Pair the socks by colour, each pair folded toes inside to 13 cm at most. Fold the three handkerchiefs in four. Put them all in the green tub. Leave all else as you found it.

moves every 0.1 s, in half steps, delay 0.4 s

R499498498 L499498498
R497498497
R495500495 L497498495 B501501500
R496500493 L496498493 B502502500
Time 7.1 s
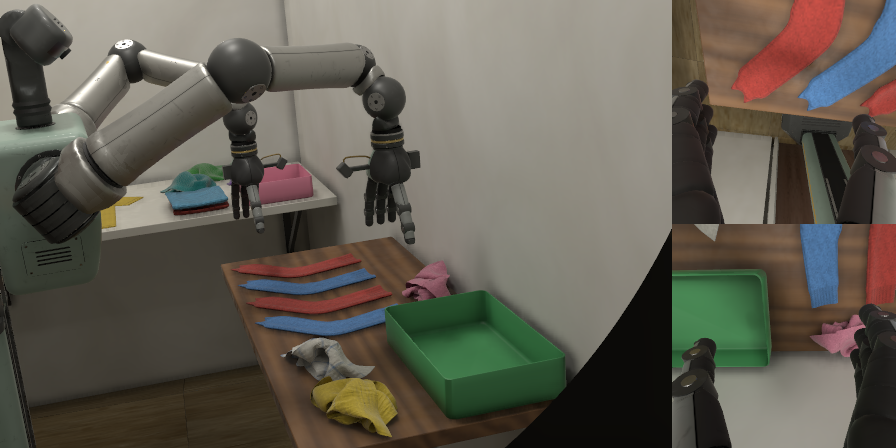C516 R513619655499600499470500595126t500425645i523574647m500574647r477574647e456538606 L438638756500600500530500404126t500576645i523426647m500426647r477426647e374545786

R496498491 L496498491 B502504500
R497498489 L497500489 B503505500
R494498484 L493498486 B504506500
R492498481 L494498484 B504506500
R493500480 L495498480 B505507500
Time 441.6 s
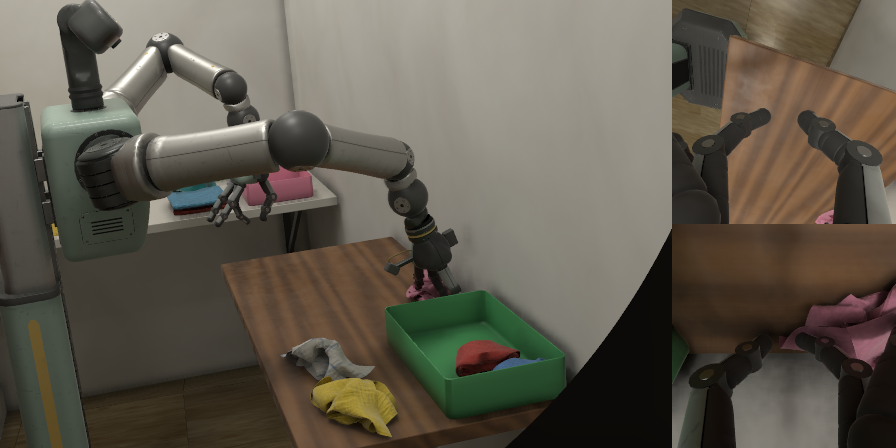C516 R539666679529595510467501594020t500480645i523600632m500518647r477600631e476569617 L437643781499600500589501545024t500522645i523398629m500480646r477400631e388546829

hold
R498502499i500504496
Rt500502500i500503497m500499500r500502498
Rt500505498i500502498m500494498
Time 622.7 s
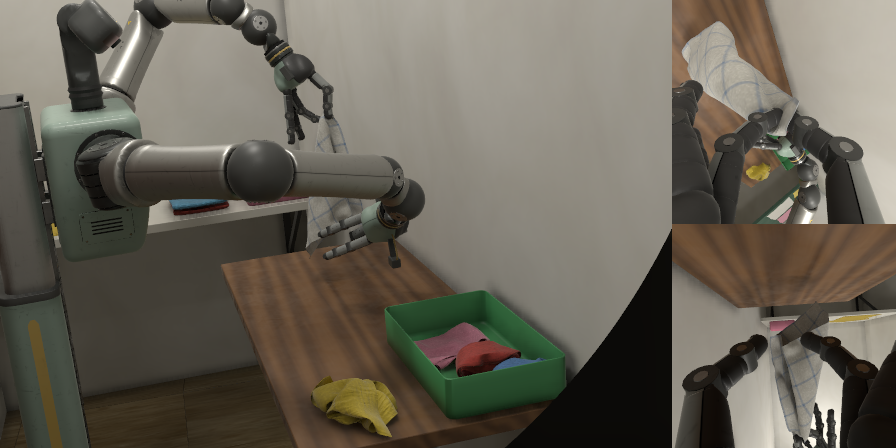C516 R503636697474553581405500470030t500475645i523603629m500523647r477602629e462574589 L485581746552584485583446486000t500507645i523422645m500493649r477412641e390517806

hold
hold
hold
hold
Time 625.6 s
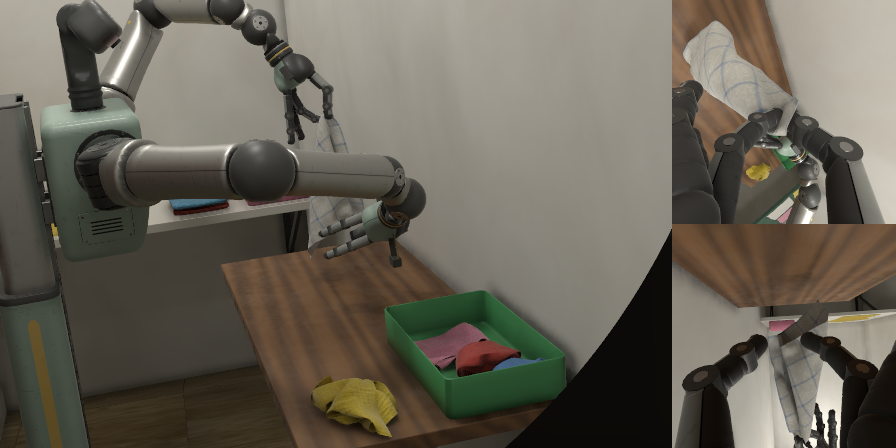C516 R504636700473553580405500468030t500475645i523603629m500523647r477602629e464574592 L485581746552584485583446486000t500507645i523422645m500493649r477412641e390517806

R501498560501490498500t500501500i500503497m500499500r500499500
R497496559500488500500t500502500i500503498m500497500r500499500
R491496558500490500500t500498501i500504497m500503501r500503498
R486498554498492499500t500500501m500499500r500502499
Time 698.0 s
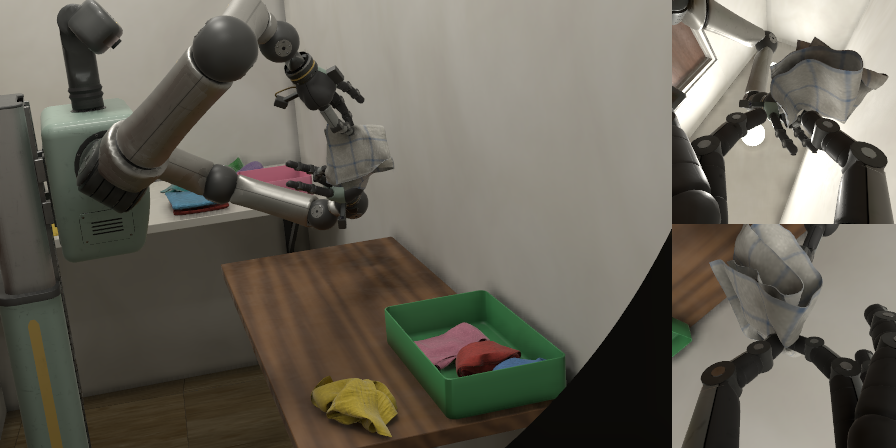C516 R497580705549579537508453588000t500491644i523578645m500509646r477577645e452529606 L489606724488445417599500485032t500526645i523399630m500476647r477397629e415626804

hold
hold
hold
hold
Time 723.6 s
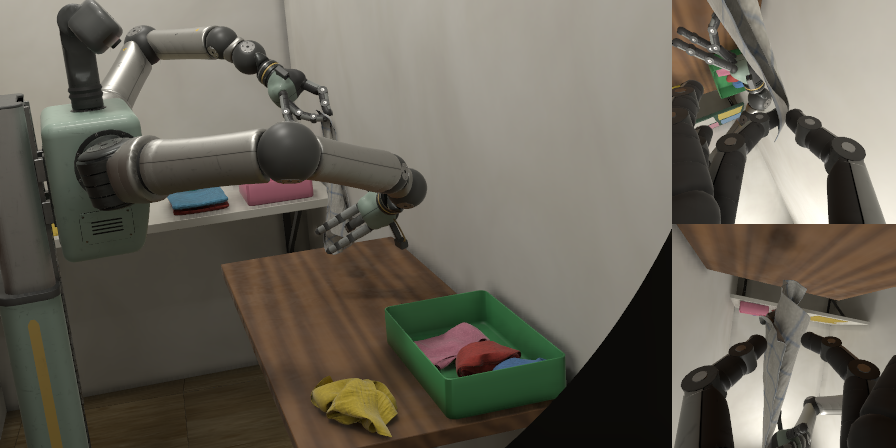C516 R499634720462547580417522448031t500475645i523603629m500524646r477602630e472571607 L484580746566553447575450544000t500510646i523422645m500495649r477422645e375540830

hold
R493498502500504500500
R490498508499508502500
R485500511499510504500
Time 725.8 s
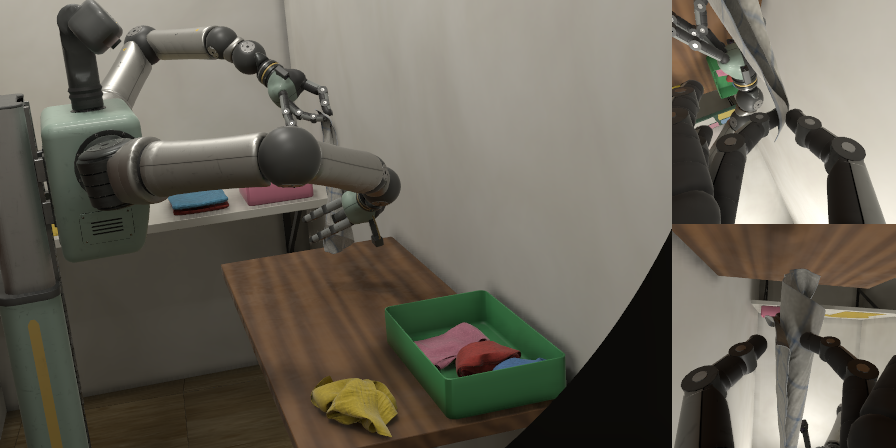C516 R494632731473546584407512464029t500475645i523602629m500522646r477602630e472573607 L484580746566553447575450544000t500510646i523422645m500495649r477422645e375540830

Rt500505500m500495500
Rt500506500m500495500
Rt500505500m500495500
Rt500505500m500495500
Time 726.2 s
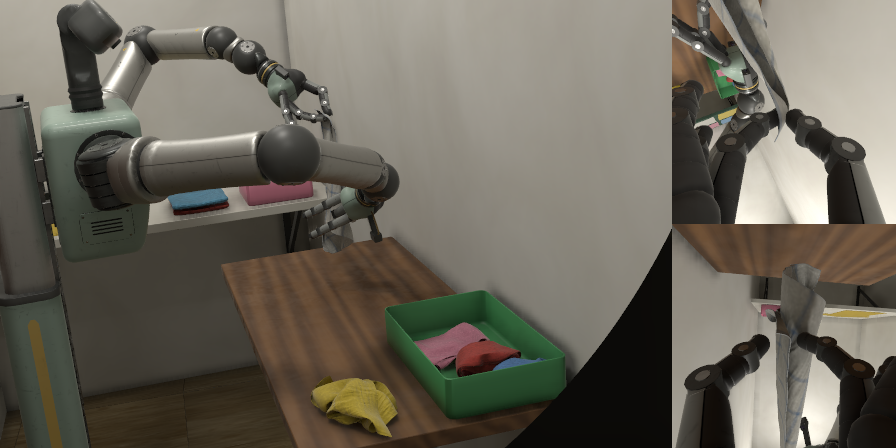C516 R494631732473547584407512464021t500479645i523602629m500518647r477598633e472572607 L484580746566553447575450544000t500510646i523422645m500495649r477422645e375540830

Rt500505500m500495500
Rt500505500m500495500
Rt500505500m500495500
Rt500505500m500495500
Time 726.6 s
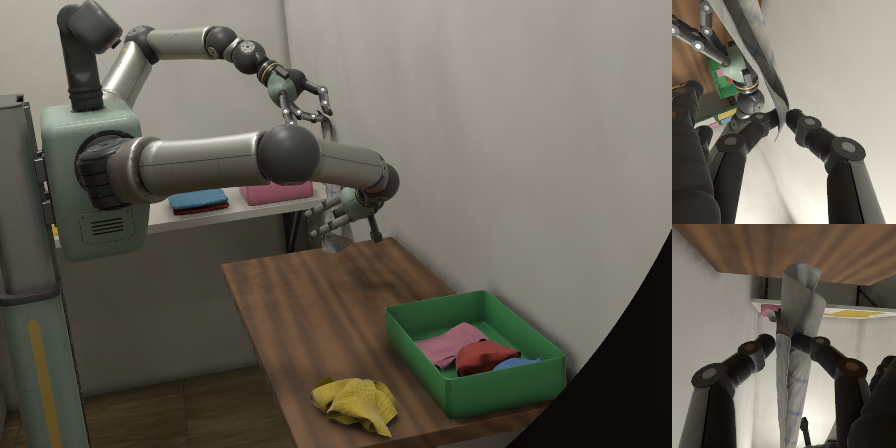C516 R494631732473547584408512464011t500484645i523602629m500513647r477598633e472572607 L484580746566553447575450544000t500510646i523422645m500495649r477422645e375540830

Rt500505500m500495500
Rt500506499m500494499
Rt500507499m500493499
Rt500505498i500500501m500493497r500504496
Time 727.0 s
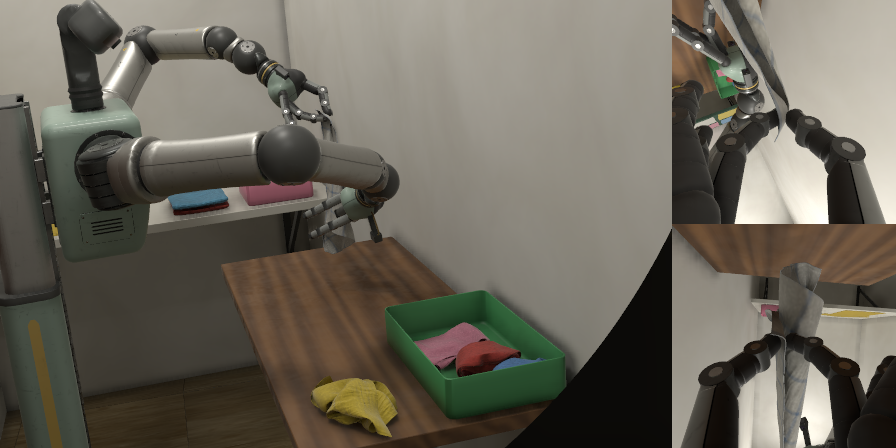C516 R494632732473547584408512464000t500489645i523602629m500507647r477598633e472572607 L484580746566553447575450544000t500510646i523422645m500495649r477422645e375540830

Rt500509496i500497503m500487494r500502498
Rt500512494i500494505m500482491r500498501
Ri500492507r500496503
Ri500493506r500496503
Ri500495504r500497502
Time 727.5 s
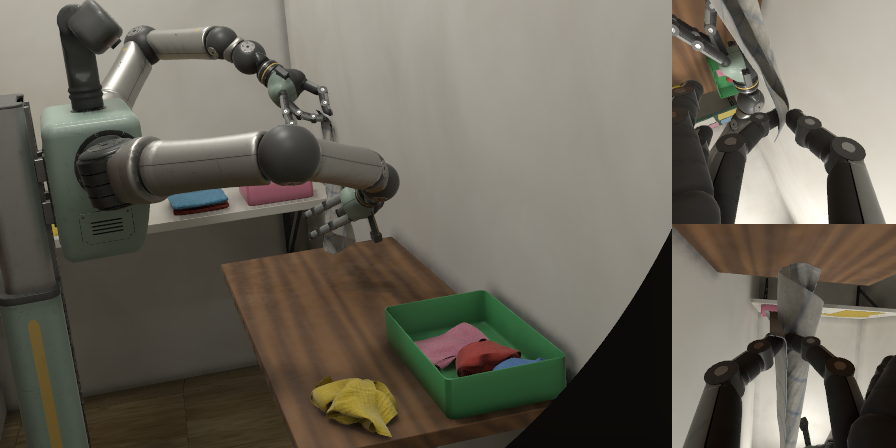C516 R494632732473547584408512464000t500490646i523602629m500507648r477598634e472572607 L484580746566553447575450544000t500510646i523422645m500495649r477422645e375540830

Ri500496503
Ri500497502
Rr500501499
hold
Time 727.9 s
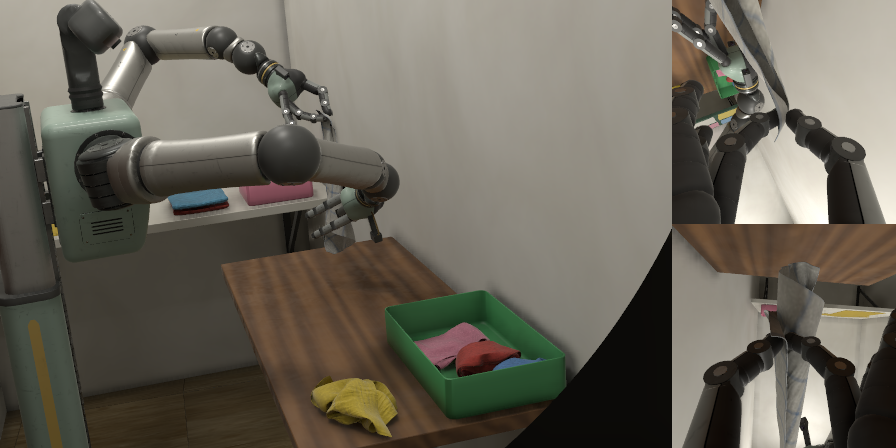C516 R494632732473547584408512464000t500490646i523592638m500507648r477589640e472572607 L484580746566553447575450544000t500510646i523422645m500495649r477422645e375540830

Ri500499501
Ri500498501
Ri500499500
R499498498
R501494490498500499500 L498498499499502502500
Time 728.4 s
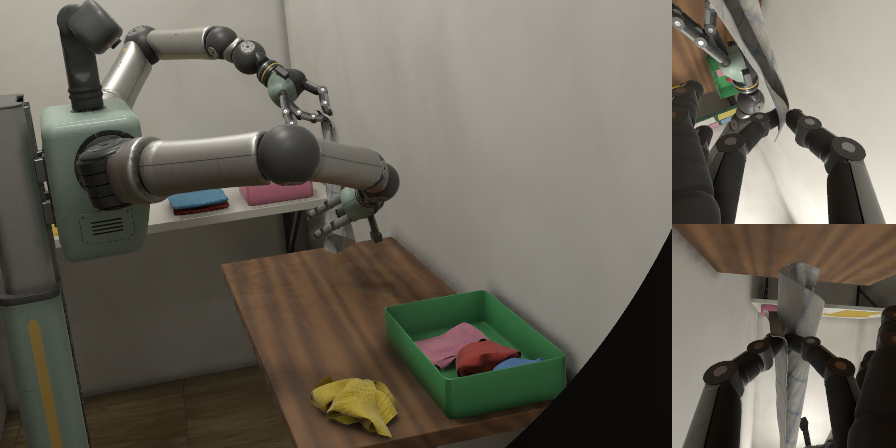C516 R494631732473547584408512464000t500490646i523589640m500507648r477584643e472572607 L484580746566553447575450544000t500510646i523422645m500495649r477422645e375540830

R504488478494502498500 L500498500499502504500
R504482470492504498500 L500498500500502506500
R505478466492504500500 L500500500500502508500
R508476461492504500500 L502498501498502508500
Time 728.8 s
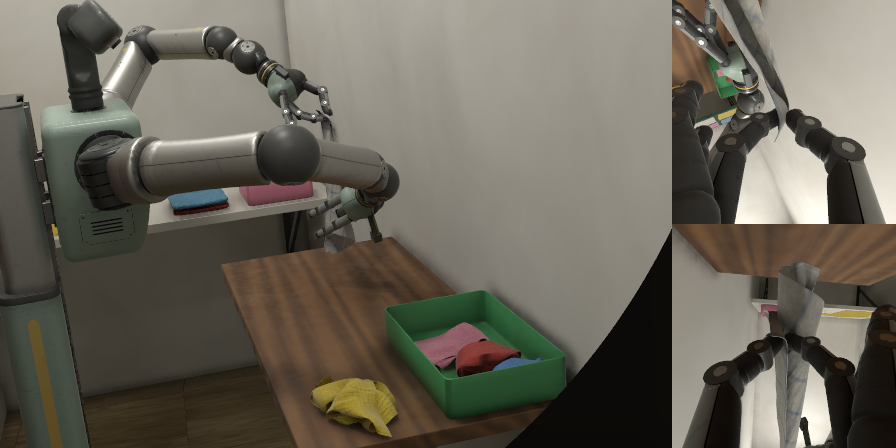C516 R494631731473547584408512464000t500490646i523584643m500507648r477584643e472572606 L484580746566553447575450544000t500510646i523422645m500495649r477422645e375540830

R511474459490504499500 L503500503498502508500
R511472457488504497500 L503502505499502510500
R511470457486504496500 L503504505499502510500
R515470456486504496500 L505508503499504510500
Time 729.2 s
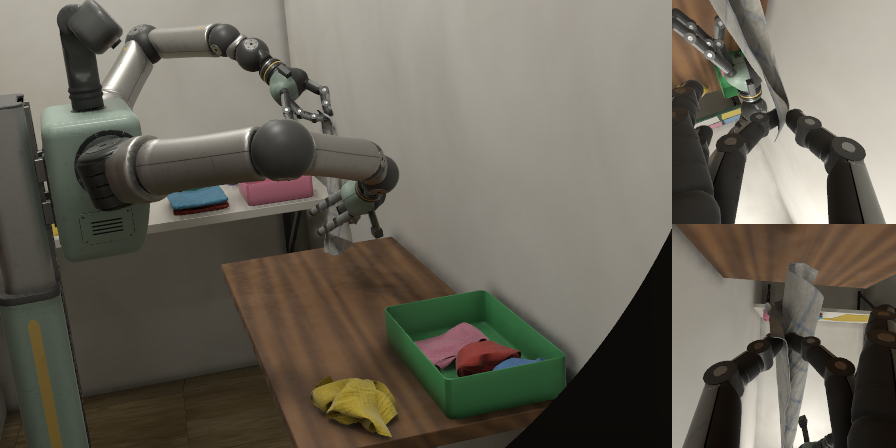C516 R495628725476551582407511466000t500490646i523583643m500507648r477584643e469568601 L485581746562556446578454543000t500510646i523422645m500495649r477422645e377540829

R517468457485502496500 L507512504499504512500
R519466459485504494500 L509516504499504512500
R518464461485504494500e486460498 L509518504499506512500
R515466465486504492500 L507520504499506512500
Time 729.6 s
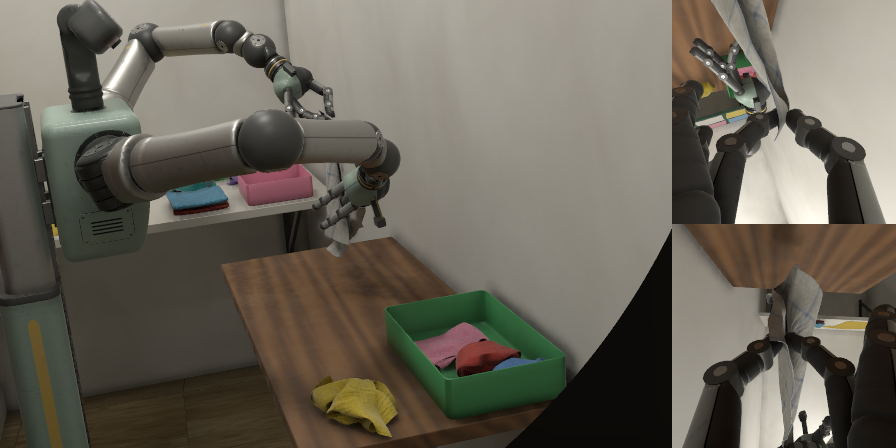C516 R498622715480559578406510468000t500490646i523583643m500507648r477584643e465562597 L486581747557560444582461542000t500510646i523422645m500495649r477422645e379539828

R516466469486504492500 L509522506501504513500
R513466472487504493500 L509526506501502511500
R513466474487504493500 L509528504501502511500
R511468480487504495500 L509530504501504511500e528496487
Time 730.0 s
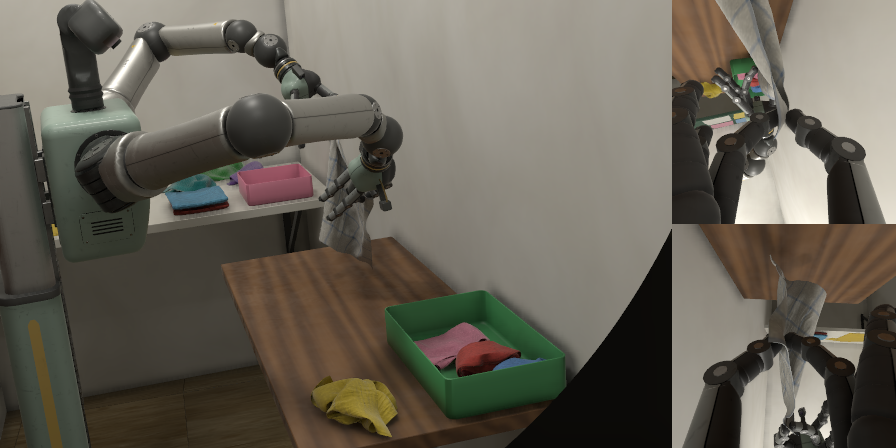C516 R503616706484568572405510470000t500490646i523583643m500507648r477584643e462554595 L488585748549565441587469538000t500510646i523422645m500495649r477422645e384539827

R510470486489504495500 L509526504501504511500
R509474490491504496500 L507526506501504511500
R506476491491504496500 L505526505502502509500
R506478493491504496500 L505522503500502506500
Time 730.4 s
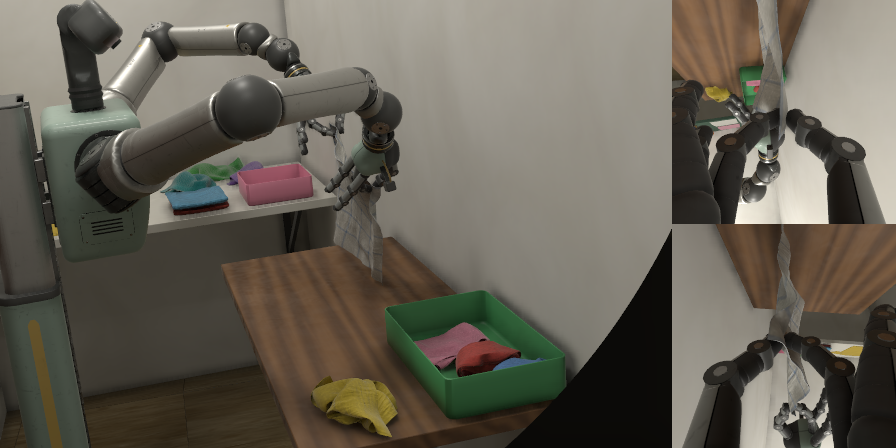C516 R506609700491575565405513472000t500490646i523583643m500507648r477584643e459548596 L490592749542569441590476536000t500510646i523422645m500495649r477422645e389538825

R505478497493502496500 L506520502500502508500
R502484499493502496500 L505516503500502506500
R502488499 L503512503501502504500
L500506500
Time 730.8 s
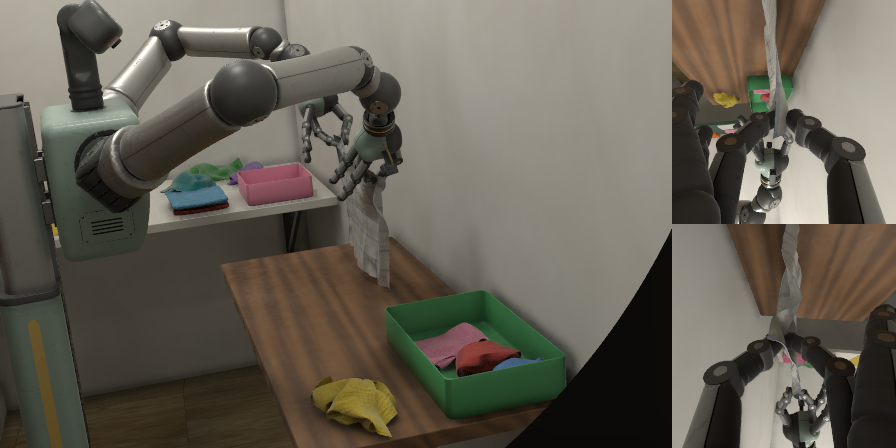C516 R509604698495580560405514473000t500490646i523583643m500507648r477584643e458543598 L492598751535572441593483534000t500510646i523422645m500495649r477422645e394539823

R496496499498500499500 L498502499
R496498499
hold
hold
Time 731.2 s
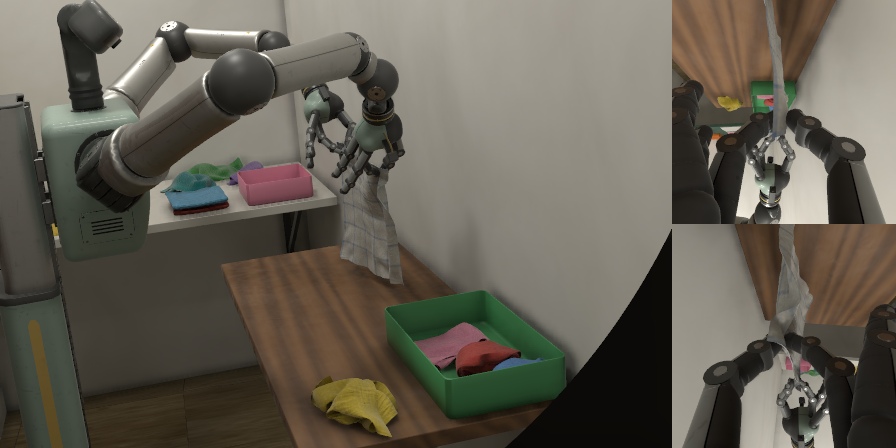C516 R510601697497582557405515474000t500490646i523583643m500507648r477584643e458541600 L493601751531574440594487532000t500510646i523422645m500495649r477422645e396539821

hold
hold
hold
hold
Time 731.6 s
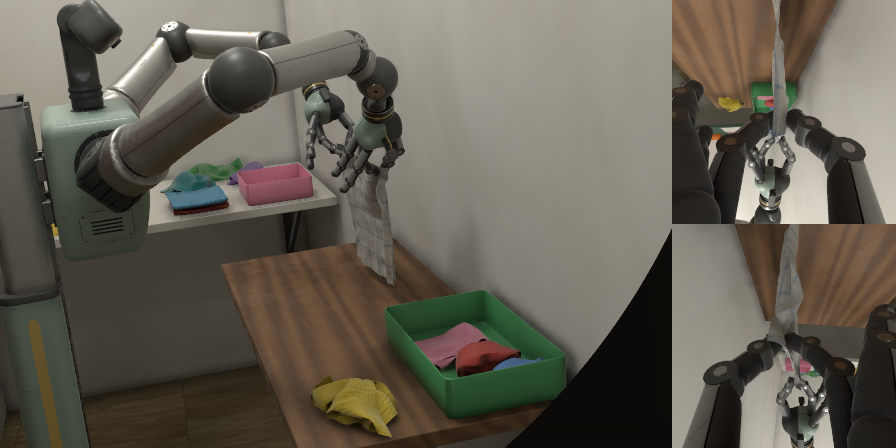C516 R510601697498583556405515474000t500490646i523583643m500507648r477584643e458541600 L493601751531574440594487532000t500510646i523422645m500495649r477422645e396539822

hold
hold
hold
hold
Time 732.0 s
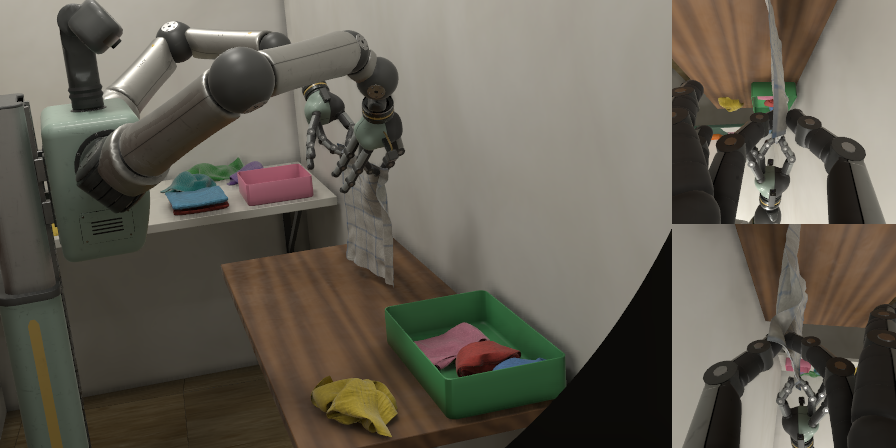C516 R510601697498583556405515474000t500490646i523583643m500507648r477584643e458541600 L493601751531574440594487532000t500510646i523422645m500495649r477422645e396539822

hold
hold
hold
hold
